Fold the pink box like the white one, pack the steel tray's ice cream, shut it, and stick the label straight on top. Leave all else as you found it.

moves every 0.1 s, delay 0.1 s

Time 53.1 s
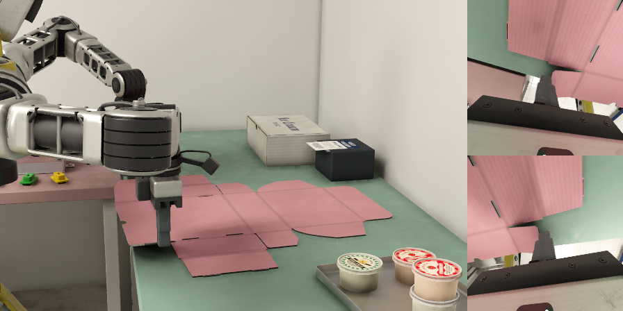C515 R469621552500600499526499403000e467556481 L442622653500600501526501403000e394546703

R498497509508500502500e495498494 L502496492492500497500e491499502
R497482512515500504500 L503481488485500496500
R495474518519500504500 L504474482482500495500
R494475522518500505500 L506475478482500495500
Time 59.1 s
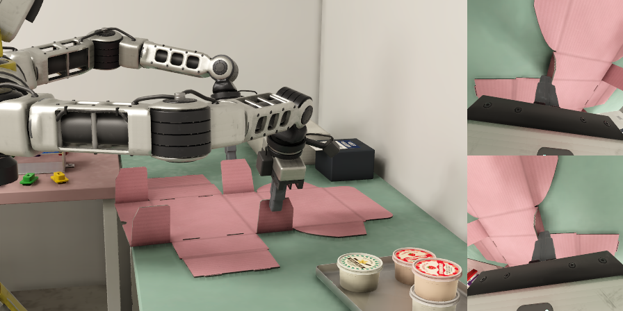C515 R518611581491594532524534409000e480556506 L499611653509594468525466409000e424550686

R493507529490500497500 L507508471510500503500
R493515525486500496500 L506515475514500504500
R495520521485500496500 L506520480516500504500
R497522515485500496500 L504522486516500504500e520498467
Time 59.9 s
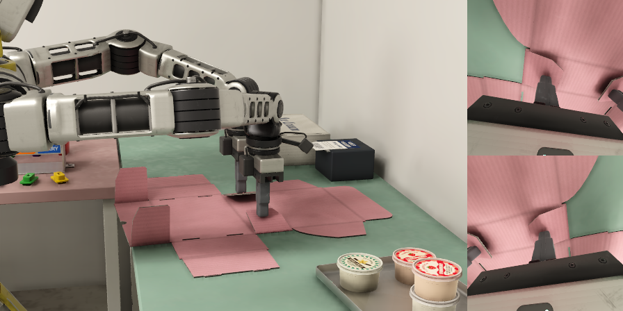C515 R514623598500600500526500403000e483556534 L504623636500600500526500403000e440549664

R504470486 L497470514
R507466473 L493466527
R508477461 L488477538e482485526
R505492455500502500500e497491460 L482492541e478490530
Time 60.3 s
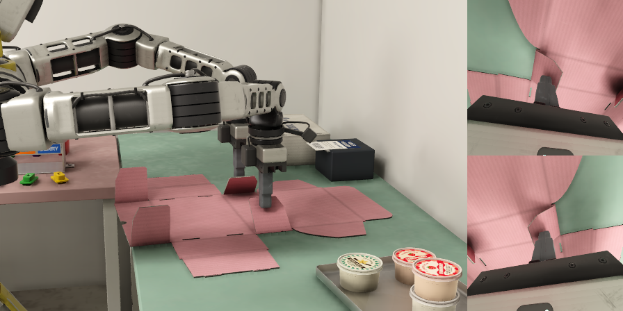C515 R515614592500600500526500403000e483551528 L502614642500600500526500403000e437545669

R498504455500505500500 L476503539e476497532
R493509453500507501500 L471509538e472499533
R490509451500508501500 L468509538e469499532
R488508450500509500500 L465508537e465499531
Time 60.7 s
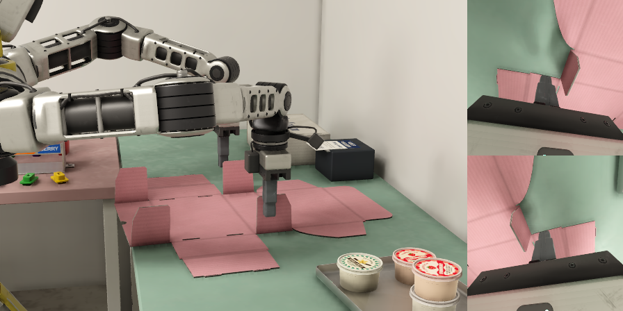C515 R515614572500600500520500402000e480550510 L492614659500600500526500403000e426542683

R487508450499510500500 L463509537e463501529
R486510453499510500500 L465510535
R487512456500509500500 L467512532
R488515463500508501500 L472515526
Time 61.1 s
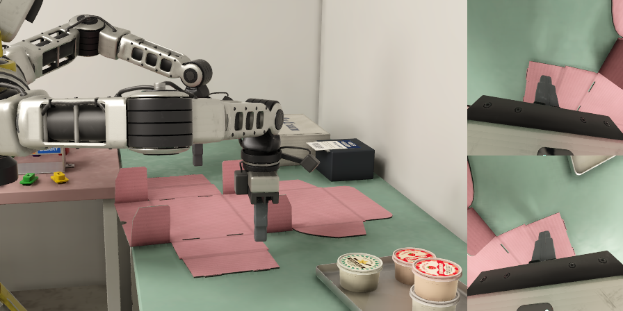C515 R510618551501600500506500400000e473551490 L477618675501600500526500403000e410543696

R490516471500506501500 L478516519
R493518481500504500500 L485517512
R495517489500503500500 L490517506
R498510496 L496511502
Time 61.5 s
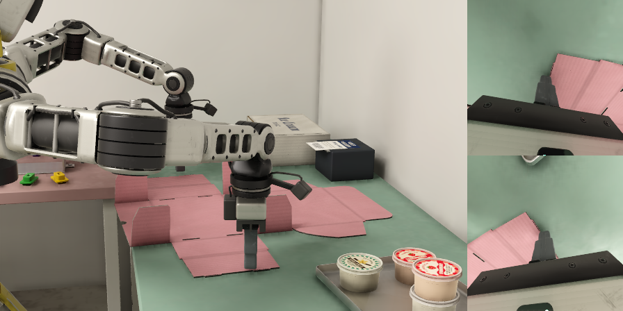C515 R506625538500600500496500400000e465555480 L467625684500600500526500403000e400547701

R500503499
hold
hold
R500501503 L500501495
R499500506 L501500491
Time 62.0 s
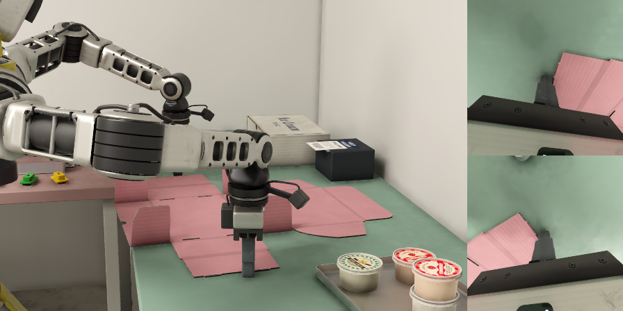C515 R505627537500600501495501400000e465555479 L466627684500600500526500403000e400548702

L501500491
R500499503
R500496503500499500500 L501496496e500494499
R500491503 L501491496
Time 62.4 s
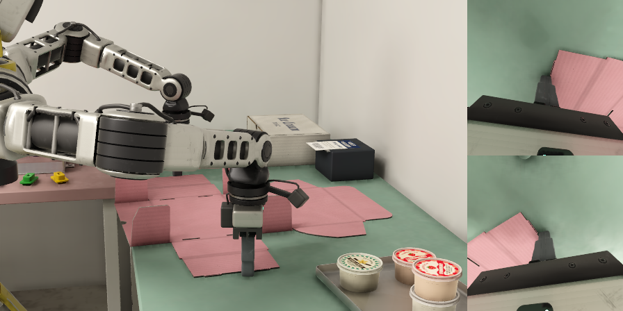C515 R505627538500600500495500400000e466555480 L466627682500600501526501404000e401547701

R499484505 L502484494
R498479508 L502479492
R497475512 L503476488
R496475517 L505475484
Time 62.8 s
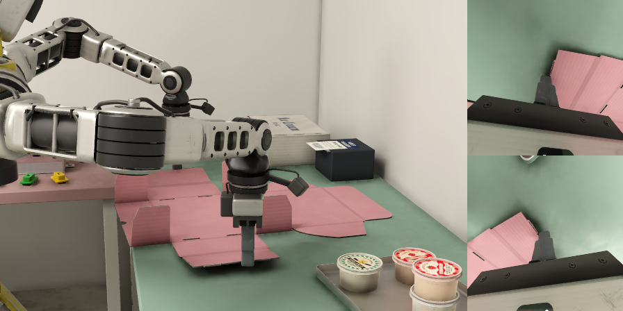C515 R505621538500600499495499400000e466553480 L466621681500600501526501404000e400544701

R495477521e507488511 L506477480499500500500
R495481523 L506480478
R494486524 L507485477
R495491520 L506491480
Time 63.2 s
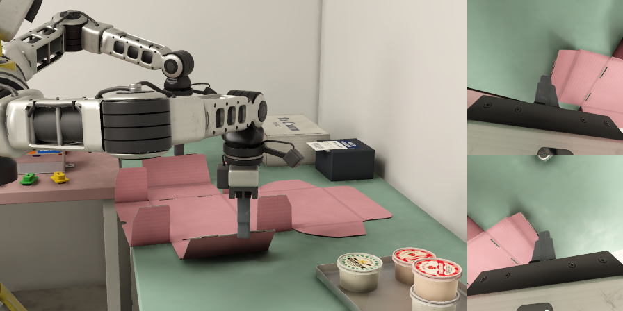C515 R503611545500600499495499400000e468549483 L467611675500600501526501404000e402540699

R500502503 L501502497
R505511485 L496512515e492504505
R506520478 L494520522e489508507
R506521479 L495521521e491509506
